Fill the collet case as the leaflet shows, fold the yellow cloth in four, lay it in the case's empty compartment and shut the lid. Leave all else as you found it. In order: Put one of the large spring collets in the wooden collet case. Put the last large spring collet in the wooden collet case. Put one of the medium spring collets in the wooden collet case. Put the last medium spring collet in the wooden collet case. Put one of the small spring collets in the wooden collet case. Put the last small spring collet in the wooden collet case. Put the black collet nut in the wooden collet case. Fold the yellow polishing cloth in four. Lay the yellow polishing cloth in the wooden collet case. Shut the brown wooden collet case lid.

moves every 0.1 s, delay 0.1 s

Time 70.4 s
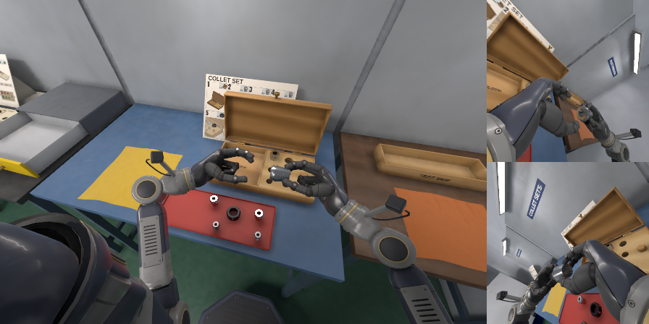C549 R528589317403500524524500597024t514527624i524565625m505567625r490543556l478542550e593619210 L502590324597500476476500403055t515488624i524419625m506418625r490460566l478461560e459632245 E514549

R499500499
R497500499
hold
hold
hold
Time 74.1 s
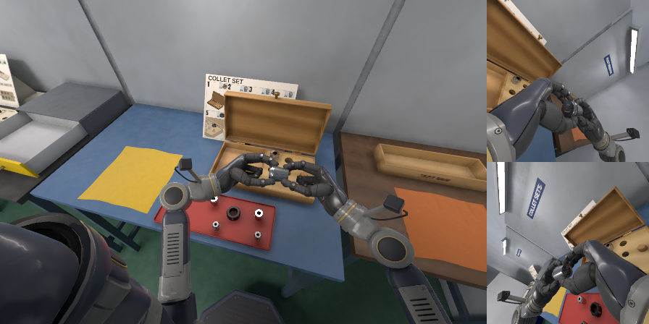C549 R528589317403500524524500597024t515527624i523565625m505566625r490543556l478542550e593619210 L518590320597496475475500403034t515479624i524431625m506429625r490460563l479461557e469629238 E514549

Li498512497r500500497l500500498
Lt502477494r500500497l500500498
Rt502514497i499492498m501493498 Lt502476494i499513497l500500498
Rt500499500i500499500m500499500 Lt502476493m500512496r500499497l500499498
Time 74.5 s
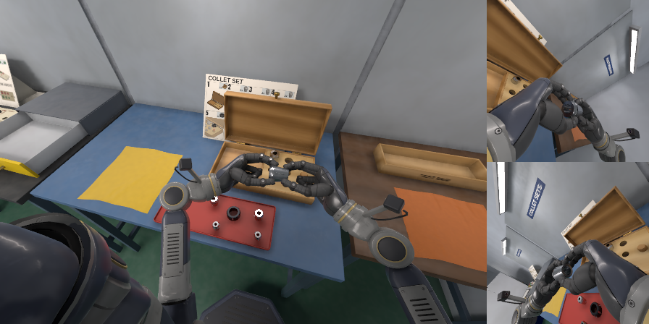C549 R528589317403500524524500597024t515527624i523565625m505566625r490543556l478542550e593619210 L518590320597496475475500403034t515479624i524431625m506429625r490460560l479460554e469629238 E514549

Rt500499500i500501500m500501500 Lt502475493l500499498
R499500499t500498500i500503500m499503500 Lt502474493i498513497
Rt500497500i500504500m500504500 Lr499499499l500499499
Rt501493500i500508500m500508500r500499502l500499501 Lt503474492i498514496
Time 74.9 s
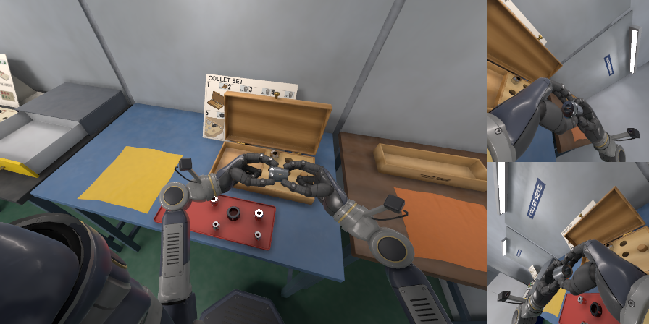C549 R528589317403500524524500597028t514524624i524567626m505568626r490543556l478542550e593619210 L518590320597496475475500403034t514478624i524431625m506429625r490459557l478459551e469629238 E514549

Rt501493500i500509500m501508500r500496504l501498505
Rm501505500r500499505l500499504 L499499498500500500500t505474492r500498499
Rt500498500r500499503l501498504
Rr500501504l500499504
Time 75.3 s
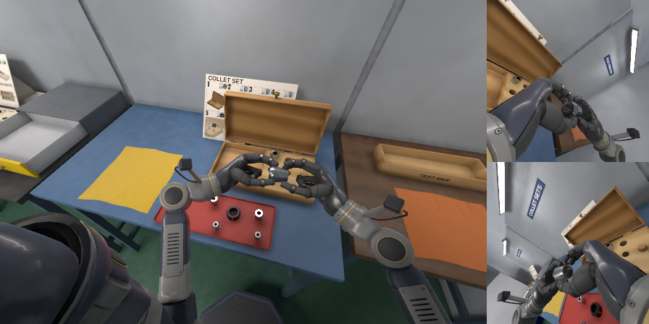C549 R528589317403500524524500597044t515517624i524576626m506577626r490540560l478540554e593619210 L518590320597496475475500403033t514478624i525432625m506429625r490458556l478458551e469629238 E514549

R505500498l501499504 L497500502500500501500
R514500495500500499500r500501503l500500503 L492501507502501503500
R517502495501498495500r500500502 L493504512504502506500
R512506497502495490500 L502508517506503510500t504473492i497514496m499513496
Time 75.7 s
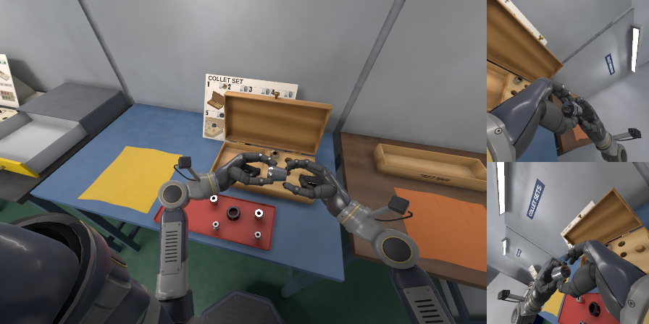C549 R531589317403500524524500597045t515517624i524577626m506577626r490541564l479539559e594619209 L516590321597499474474501403033t515478624i525431625m506429625r490457556l478458551e465631241 E514549

R504509499503493487500r500499501 L509510521507503513500t504471491i497515495m499514495e426500548
R497510501504493485500r500499501 L512511523508503515500e437490554
R492511502504493485500 L513509523509504515500
R492511502504493485500 L514509522509504515500
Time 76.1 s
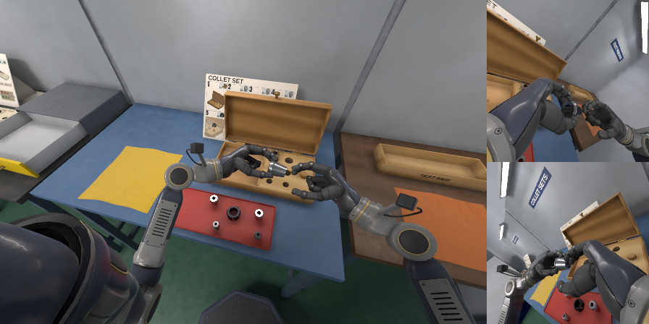C549 R534593316403518516514492599045t515517624i524577626m506577626r490541566l478539559e599616212 L520596330593521470468505405033t515478624i524431625m505430625r490457556l478458551e436630261 E514549

R492511501504493484500 L514509522508503515500
R492511501503493484500 L514509522508503514500
R491511501503493484500 L514509522509503514500
R491510502504493484500 L514510522509504515500
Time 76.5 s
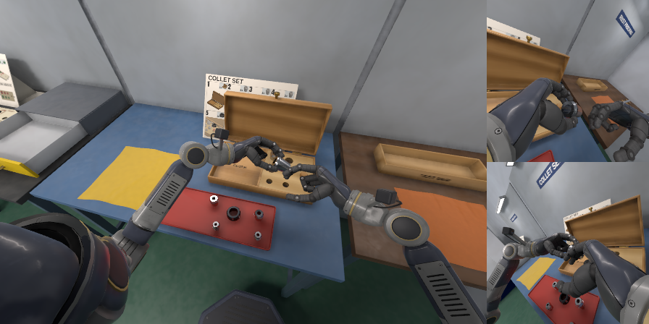C549 R530600317409540507500485599045t515517624i524577626m506577626r490540566l478539559e606612220 L526601340583545468460508409033t515479624i524431625m505430625r490457556l478458551e426621283 E514549

R491510502504493485500e516484523 L514510522509504515500
R491511501504493485500 L514510522509503515500
R491511501504493484500 L514510522509503515500
R491511501504493484500 L514510521509504515500e512472532
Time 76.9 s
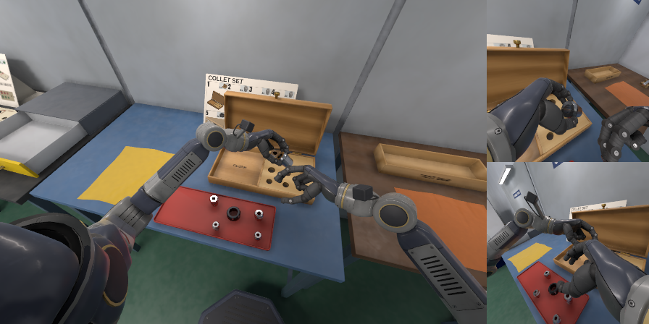C549 R527605318420560500485481597045t515517624i524577626m506577626r490540566l478539559e613605230 L532607351568567471452510413033t515479624i524431625m505430625r490457556l478458551e427610300 E514549

R490512501504493485500 L514510521509504515500e515472530
R490512501503493485500 L515510521509503515500e519474527
R490511501503493484500 L515510521509503515500e522475524
R490511501504493484500 L514510521509504515500
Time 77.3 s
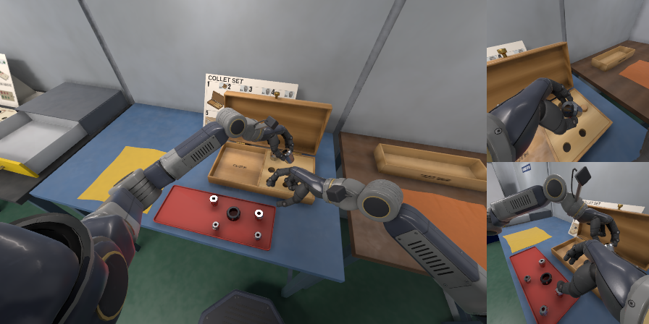C549 R524612318437578495470481593045t515517624i524577626m506577626r490540566l478539559e616598241 L538613361548584477445509417033t515479624i524431625m505430625r490457556l478458551e434598313 E514549

R490512500504493484500 L514511521509504515500
R490512500504493484500 L515512521509504515500i498515496m500512496
R490512501504493485500 L515512520509504515500
R489512501504492485500 L515511520509504515500
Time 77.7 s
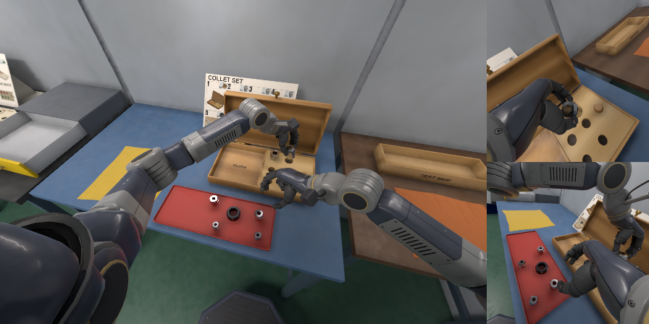C549 R520617319459591495455485588045t515517624i524577626m506577626r490540566l478539559e616592254 L543619371526596486438506422033t516479624i524431625m505430625r490457556l478458551e446588321 E514549

R489512500504492484500e491483531 L514515520508503514500
R489512500504493484500e489483531 L512525517508503512500
R490515500504493485500e485488528 L508530512506502509500
R490522500503493485500e484493525 L503528505503501504500
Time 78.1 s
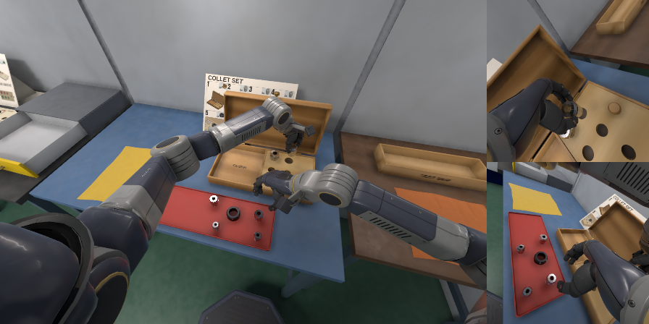C549 R516624320482598497443492582045t515517624i524577626m506577626r490540566l478539559e611585267 L549628381504600497432501426033t516478624i524431625m505430625r490457556l478458551e461581323 E514549

R491526500503495488500e485499518 L499520500
R494525499502497494500 L498509498
R498519499501499498500
R500509498
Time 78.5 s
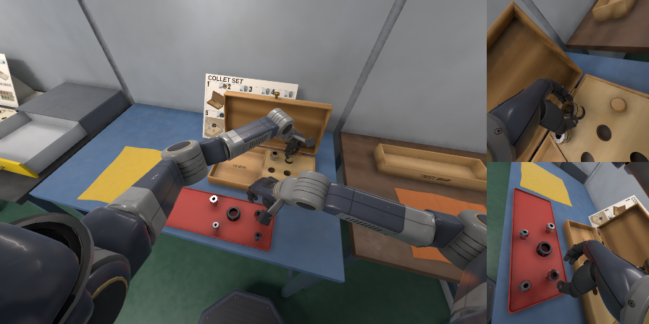C549 R514635321499600500436500576045t515517624i524577626m506577626r490540566l478539559e606585274 L550637382500600500432500427033t516478624i524431625m505430625r490457556l478458551e465583321 E514549

hold
Lt502471491
hold
hold
hold
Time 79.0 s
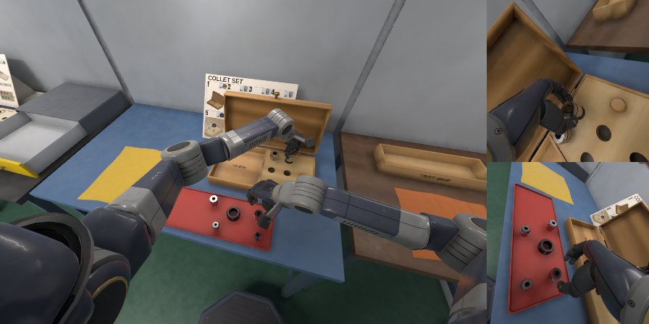C549 R514637321500600500435500576045t515517624i524577626m506577626r490540566l478539559e605586274 L550637382500600500432500427033t516478624i524431625m505430625r490457556l478458551e465583322 E514549

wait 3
L500497499
hold
hold
Lt501471491m501513496
hold
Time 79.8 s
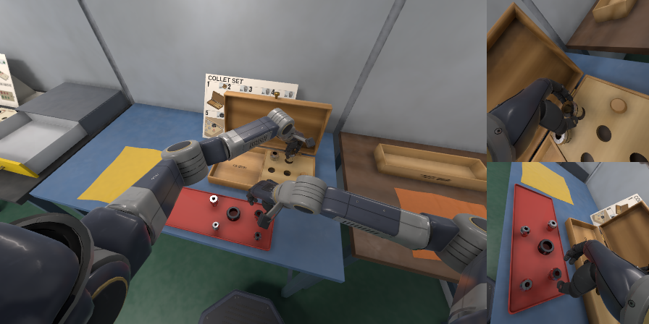C549 R514637321500600500436500576045t515517624i524577626m506577626r490540566l478539559e605586274 L550637382500600500432500427033t516478624i524431625m505430625r490457556l478458551e465583322 E514549

L499499498
L499501498500500501500
L499503499500500502500
L499503499
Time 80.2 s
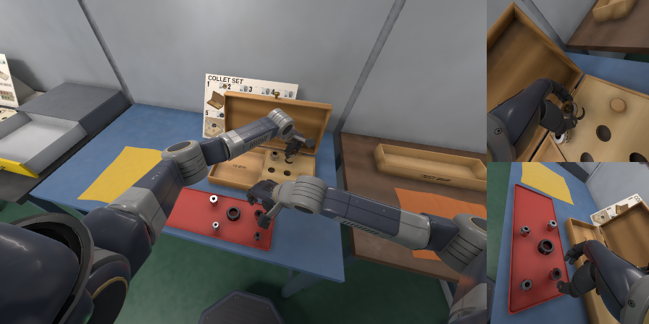C549 R514637321500600500436500576045t515517624i524577626m506577626r490540566l478539559e605586274 L550637382500600500432499427034t514478624i524431625m507429625r490457556l478458551e465583322 E514549

L500503498500500501500
L500504498500500502500
L499504498
L499504499
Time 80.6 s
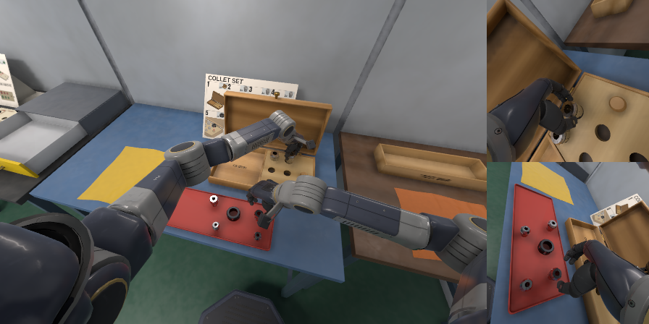C549 R514637321500600500436500576045t515517624i524577626m506577626r490540566l478539559e605586274 L550640382497600499432497427034t514478624i524431625m507429625r490457556l478458551e467583321 E514549

L499504499
L499504498
L499504499
L499504499t504471491
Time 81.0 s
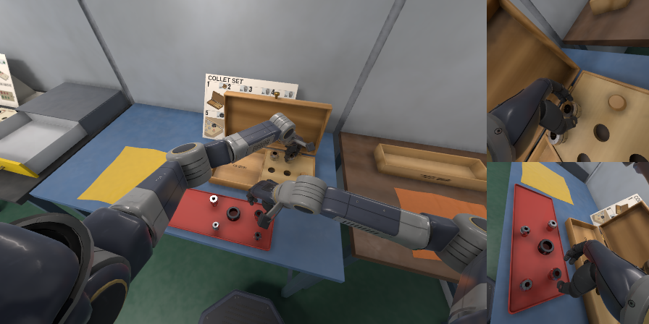C549 R514637321500600500436500576045t515517624i524577626m506577626r490540566l478539559e605586274 L550642382497600499432497427034t514478624i524431625m507429625r490457556l478458551e468584321 E514549

L499503498
L499503498
hold
hold
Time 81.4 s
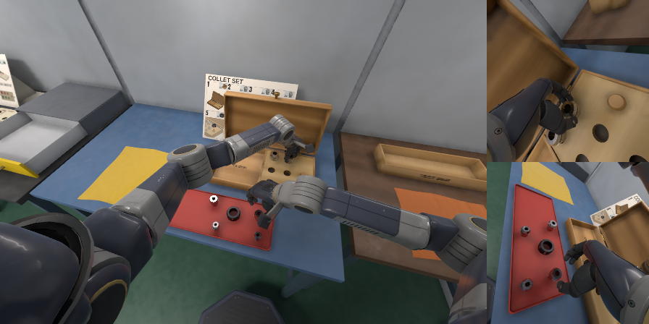C549 R514637321500600500436500576045t515517624i524577626m506577626r490540566l478539559e605586274 L550643383497600500432498427033t515478624i524431625m507429625r490457556l478458551e468585321 E514549

R499506500
R499513499
R499519499
R500521499
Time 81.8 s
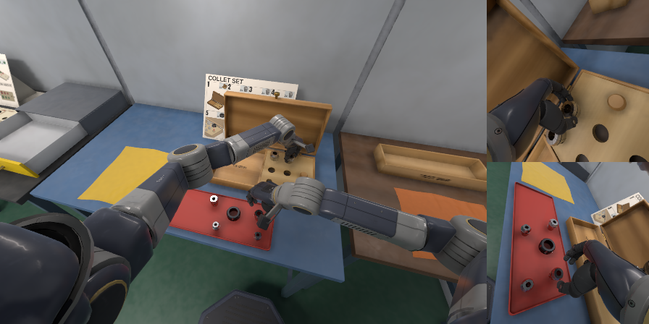C549 R514640321500600500436500576045t515517624i524577626m506577626r490540566l478539559e605588274 L550643383497600500432498427033t515478624i524431625m507429625r490457556l478458551e469585321 E514549

R500519499
R500515499e498504499
R500508500
hold
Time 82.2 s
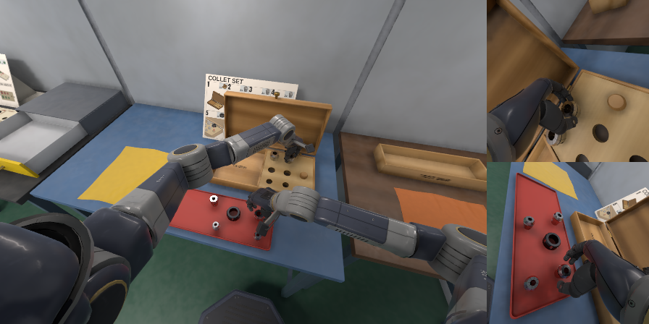C549 R514648321500600500436500576045t515517624i524577626m506577626r490540566l478539559e604592272 L550643383497600500432498427033t515478624i524431625m507429625r490457556l478458551e468585321 E514549

hold
L499499499
hold
Lt505471491i498516495m499514495
hold
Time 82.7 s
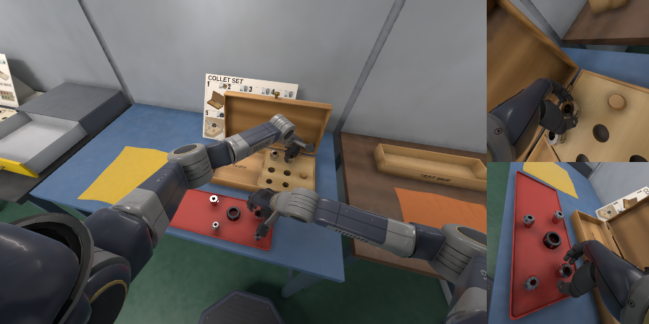C549 R514649321500600500436500576045t515517624i524577626m506577626r490540566l478539559e604592272 L550643383497600499432497427033t515478624i524431625m507429625r490457556l478458551e468585321 E514549

Rt500502500i500496499m500497499 Lt504475493i498514496m499512496
Rt500505500i500494499m500494499 Lt501489498i499506499m500505499
Ri500495500m500495500 Lt499500500i500499500m501499500
Rt500504500i500496500m500496500 Lt499502500i500498500m501498500
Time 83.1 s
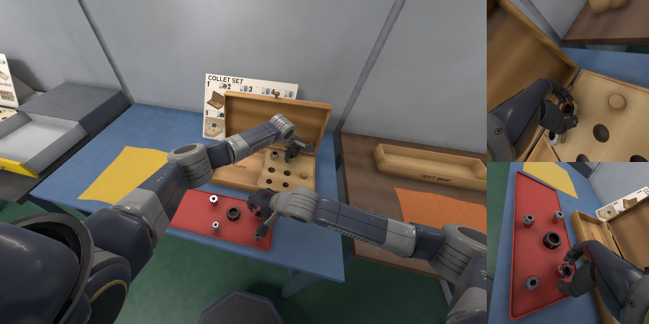C549 R514649321500600500436500576040t515518624i524574625m506574625r490540566l478539559e604592272 L550643383497600500432497427034t516479624i524431625m506429625r490457556l478458551e468585321 E514549

R499500499t500504500i500496500m500496500 Lt499503500i500497500m501497500
Ri500495500m500495500 Lt500503500i500497500m500496500
Rt500504500i500496500m500496500 Lt500505500i500494500m500494500r500502504l500501503
Rt500504500i500498500m500499500 Lt500503500m500496500
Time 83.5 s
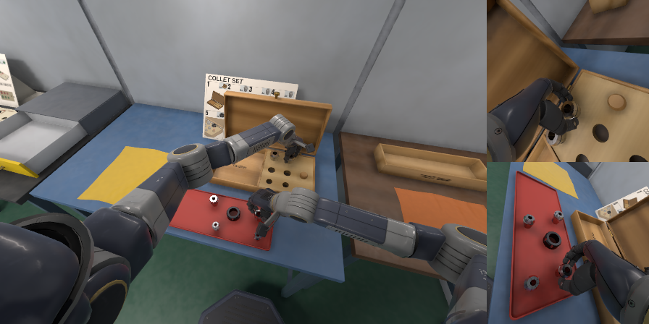C549 R514649321500600500436500576030t515523624i524568625m506569625r490540566l478539559e604592272 L550643383497600499432497427041t515482624i524427626m507426625r490457556l478458551e468585321 E514549

Rt500502500m500499500 Lr500502507l501502506
Rt501510497i499495498m500495498r500500498l501500499 Lr500500504
Rt501519494i499490497m500490496r500500497l501500497 Lr500500504l500500503
Rt502521494i498489497m500489496r500500497 Lt500499500l500500502
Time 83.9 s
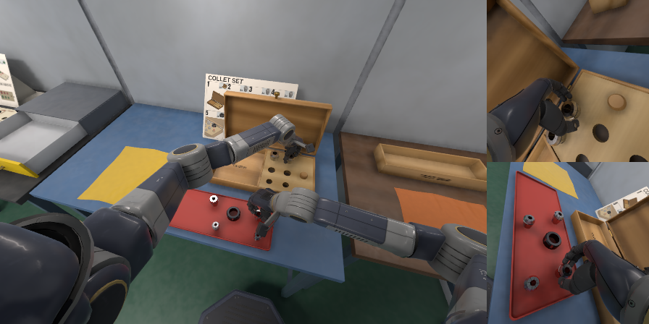C549 R514649321500600500436500576028t515525624i524567625m506568625r490540565l479539559e604592272 L550643383497600499432497427048t515485624i524422626m507422625r490459562l479461557e468585321 E514549

Rt502521494i498489497r500500497l501500497 Lr500500502
Rr500500497 L499492499
Rr500500497l501501498 L498481498r500501501l501500501
Rr500500497l500500498 L493468497500499500500r500501501
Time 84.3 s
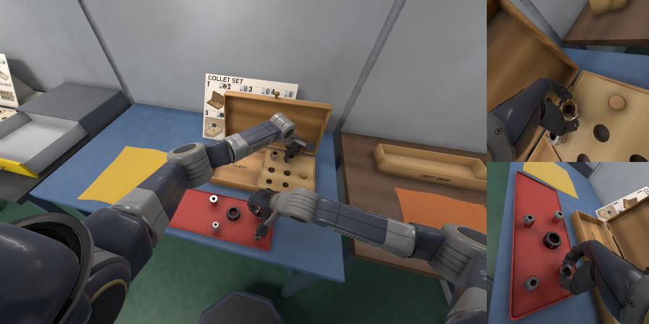C549 R514649321500600500436500576026t515526624i523567625m506567625r490540561l479539555e604592271 L550641382497600500432497427048t515484624i524422626m507422625r490459565l478461559e468584321 E514549

L486460495500498500500
R499491499r500501497l500500498 L472464491500496500500
R499480499 L459475487500494500500e457498504
R499466500 L451484486500492500500e452503499
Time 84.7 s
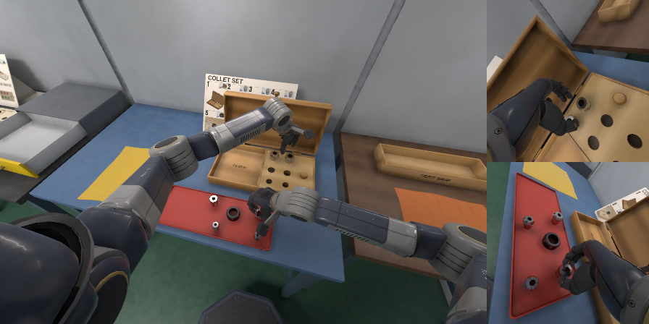C549 R514646321500600500436500576026t515526624i523567625m506567625r490541558l479540553e604591272 L541626380497600500435498424048t515484624i524422626m507422625r490460566l479461559e458581323 E514549

R500456502500501499500r499501499l500501499 L448489485499492500500e453507494
R504459514500505499500 L448492484499492500500e455508490
R509469529500509500500 L449492484499492500500e457508487
R513483540500512500500i499489497r500502499l500501499 L450492484499492500500e459506485
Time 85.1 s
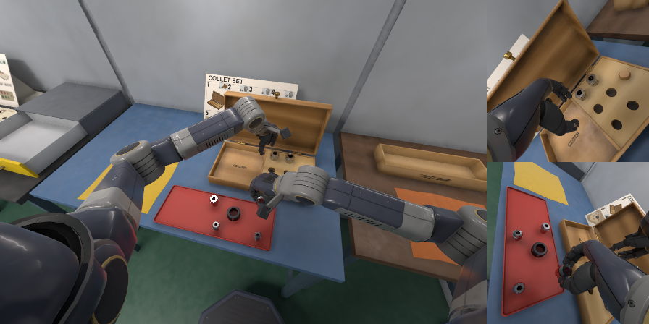C549 R516630326500600500440500580026t516526624i523567625m506566625r490542557l479541551e605583276 L519621374498600500445499416048t515484624i524422626m507422625r490460566l479461559e437584321 E514549

R515493546500513500500 L449492485500492500500e460504483
R516498548500514500500 L449492485499492500500
R515499548500515500500e487495513 L449492484499492500500
R515499548501515500500e485495514 L449491484499492500500
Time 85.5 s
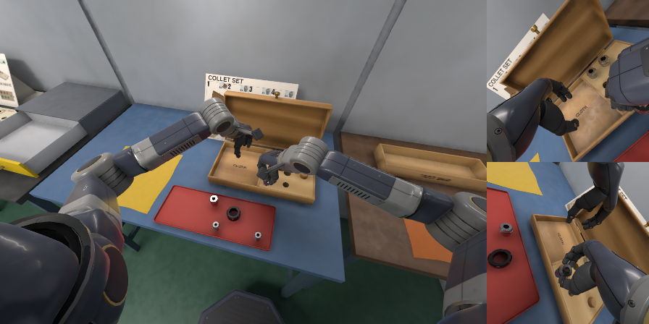C549 R522627346500600499457501590025t515526624i524566625m506566625r490543556l478541551e602579281 L497617367499600500456499410048t515484624i524422626m507422625r490460566l479461559e419586313 E514549

R516500547501514500500e483495515 L449491484499493500500
R514509541501513500500e482500513 L450491484500493500500
R512519534501511500500e482505510 L450491485500492500500
R508524520501506500500 L450491485499492500500
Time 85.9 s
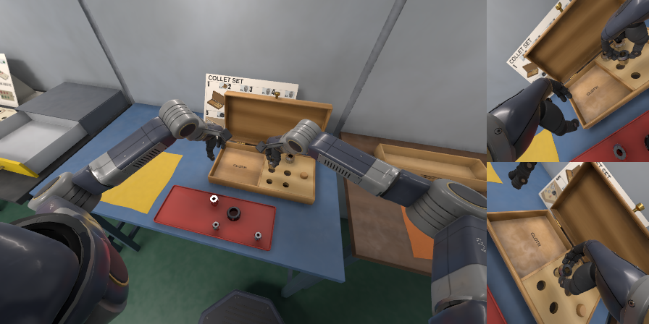C549 R528630366500600499477501597025t515526624i524566625m506566625r490543556l478541551e595577287 L475613361499600501467500406048t515484624i524422626m507422625r490460566l479461559e404589300 E514549

R503524507 L450491484499492500500
R501516499 L451490484500492500500
L451490484500492500500e481500465
L451491484500492500500e484497466
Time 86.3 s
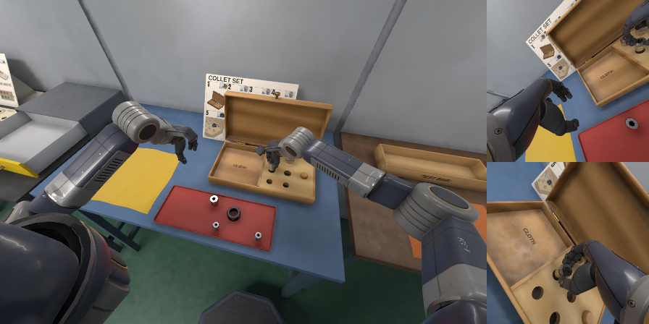C549 R530638370500600500480500598025t515526624i524566625m506566625r490543556l478541551e591582288 L452609354500600500479500402048t515484624i524422626m507422625r490460566l479461559e394591284 E514549

L452491485500493500500
L461492488499494500500
L472494491499495500500
L485497495
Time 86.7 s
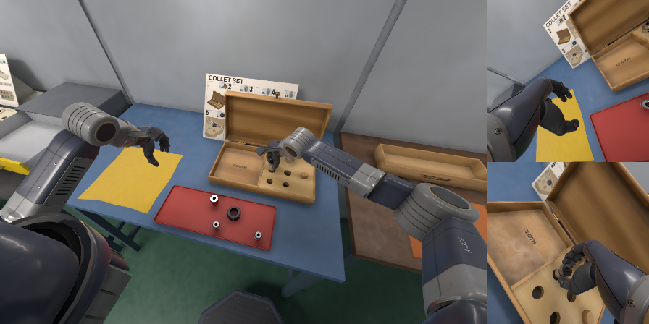C549 R530638370500600500480500598025t515526624i524566625m506566625r490543556l478541551e592582288 L433606349501600500489500401048t515484624i524422626m507422625r490460566l479461559e388591269 E514549

L496498497500499501500
hold
L501499499
hold
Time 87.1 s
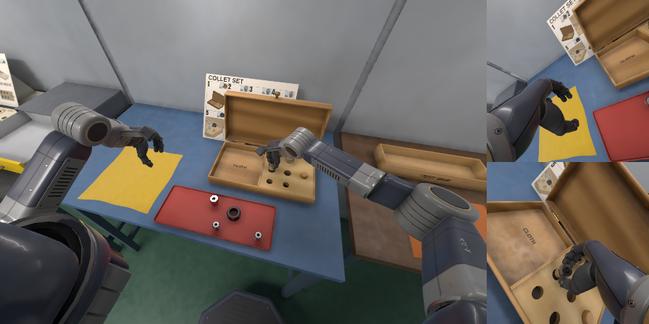C549 R530638370500600500480500598025t515526624i524566625m506566625r490543556l478541551e591582288 L430605348500600500491500400048t515484624i524422626m507422625r490460566l479461559e387591266 E514549

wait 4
R502499499 L502500499
hold
hold
L501499498
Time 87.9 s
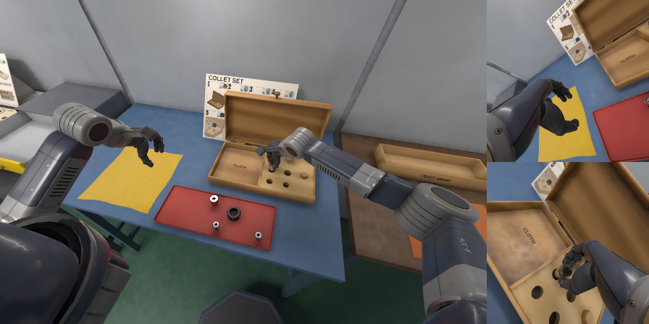C549 R530638370500600500480500598025t515526624i524566625m506566625r490543556l478541551e592582288 L431605348500600500491500400048t515484624i524422626m507422625r490460566l479461559e387591266 E514549

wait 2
R501500498
R501503498
R501505498
R501505498
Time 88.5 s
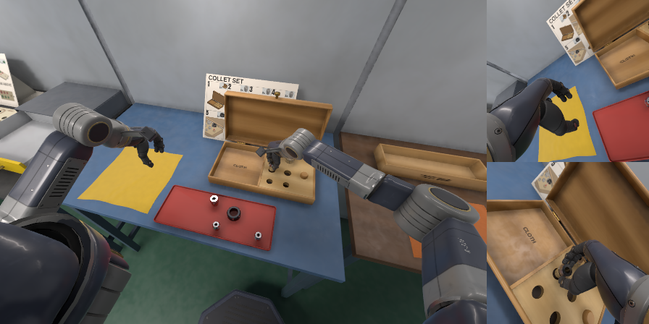C549 R530639370500600500480500598025t515526624i524566625m506566625r490543556l478541551e592582288 L431605348500600500491500400048t515484624i524422626m507422625r490460566l479461559e387591266 E514549

R501504498
R501504499
R501505499
R500505499
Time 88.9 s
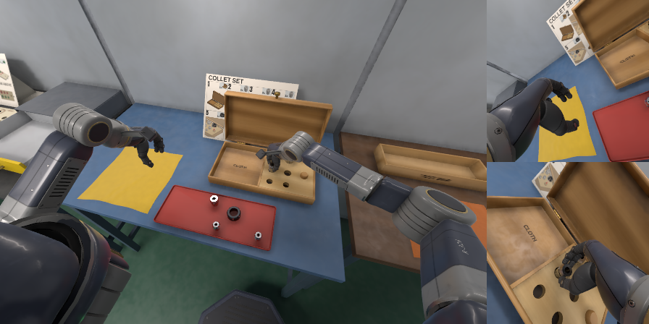C549 R530642370500600500480500598025t515526624i524566625m506566625r490543556l478541551e591584287 L431605348500600500491500400048t515484624i524422626m507422625r490460566l479461559e387591266 E514549

R500504499
R501504498
R501504498
R501504499
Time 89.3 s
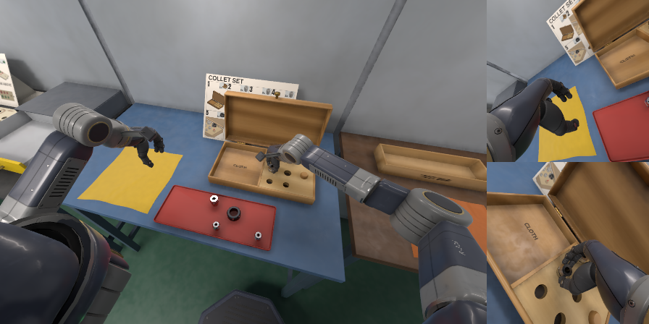C549 R530644370500600500480500598025t515526624i524566625m506566625r490543556l478541551e591585287 L431605348500600500491500400048t515484624i524422626m507422625r490460566l479461559e387591266 E514549

hold
hold
hold
R501499499
hold
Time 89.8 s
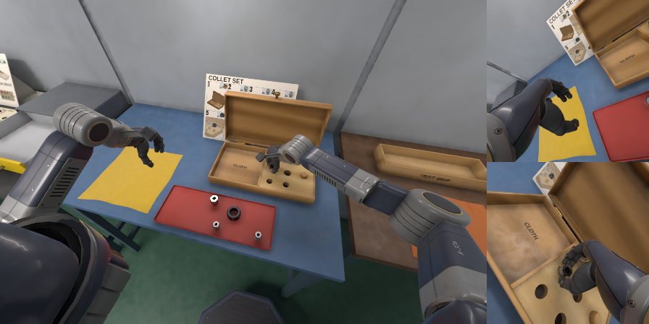C549 R530644370500600500480500598025t515526624i524566625m506566625r490543556l478541551e591585287 L431605348500600500491500400048t515484624i524422626m507422625r490460566l479461559e388591267 E514549

hold
hold
hold
hold
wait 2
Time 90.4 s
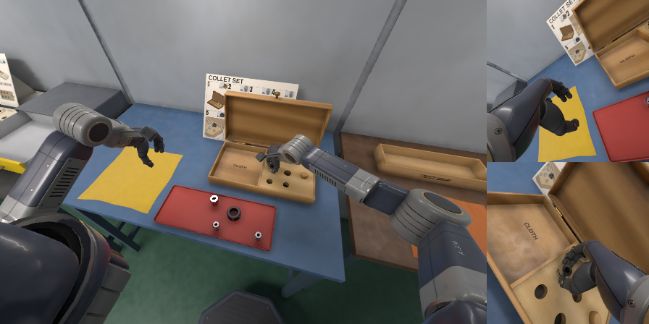C549 R530644370500600500480500598027t515525624i524567625m506567625r490543556l478541551e591585287 L431605348500600500491500400048t515484624i524422626m507422625r490460566l479461559e387591266 E514549

hold
Rt501514497i499494499m500493498
Rt500503500i500498500m500498500
Rt500499500i500501500m500501500
Rt500498500i500502500m500502500
Rt500497500i500503500m500503500
Rt500495500i500505500m500506500r500499501l500500501
Rt500494500i500507500m500508500r500498504l500499503
Rr500499503l501497504
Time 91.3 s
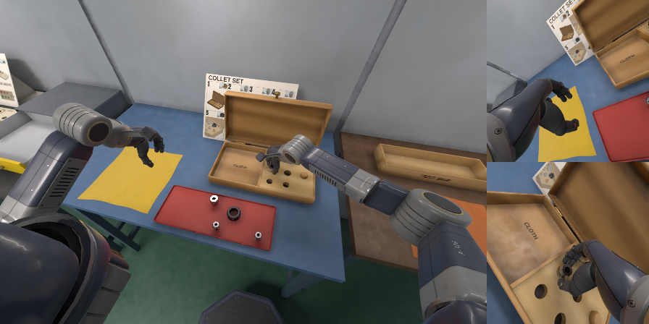C549 R531644370500600500480500598036t515520624i524572625m506572625r490543556l478541551e591585287 L431605348500600500491500400048t515484624i524422626m507422625r490460566l479461559e387591266 E514549

Ri500504500r500499506l501498505
hold
R500496499
R500488498r500500502l500500502
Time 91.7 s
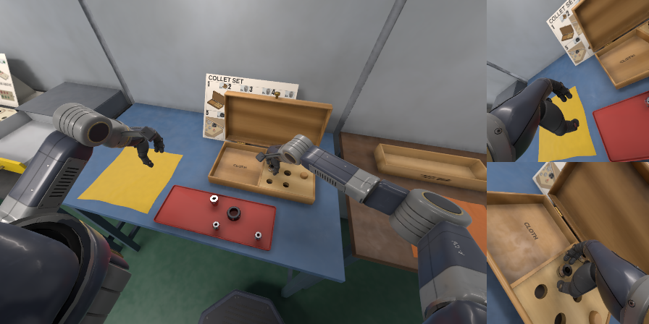C549 R530644370500600500480500598045t515517624i524577625m506577625r490541563l479539557e591585287 L431605348500600500491500400048t515484624i524422626m507422625r490460566l479461559e387591266 E514549

R496480495500499500500r500500502
R485473489500495500500r500500502l500500502
R474473483500490500500
R464483477500486500500r500499501e495492506
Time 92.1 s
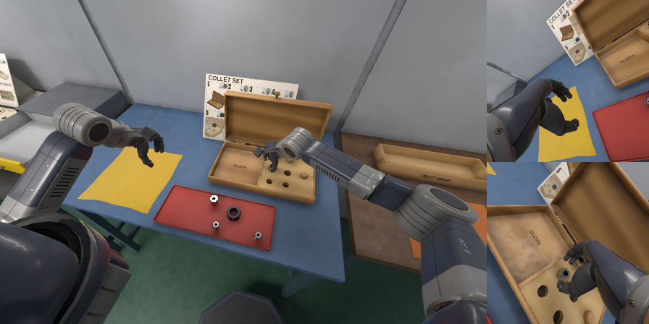C549 R525635367500600500475500597045t515517624i524577625m506577625r490541565l478539559e591583288 L431605348500600500491500400048t515484624i524422626m507422625r490460566l479461559e387591266 E514549

R458494473500484500500e491496507
R457499472500483500500e487500507
R456499472500483500500e485501507
R457498472500484500500e483500508
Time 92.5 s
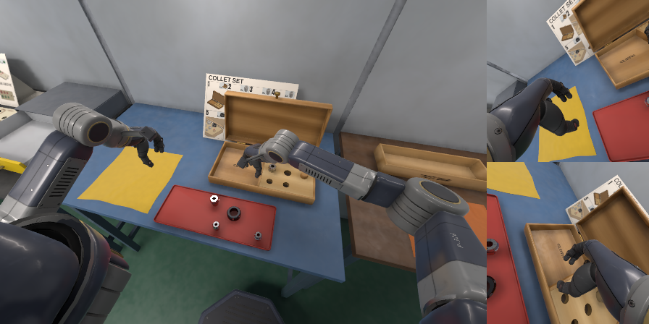C549 R507632356500600500452500588045t515517624i524577625m506577625r490540566l478539559e588581291 L431605348500600500491500400048t515484624i524422626m507422625r490460566l479461559e388591266 E514549

R457499471500484500500e481500509
R457498472500483500500e479500509
R457499472499483501500e477500508
R458500473500484501500e476500507
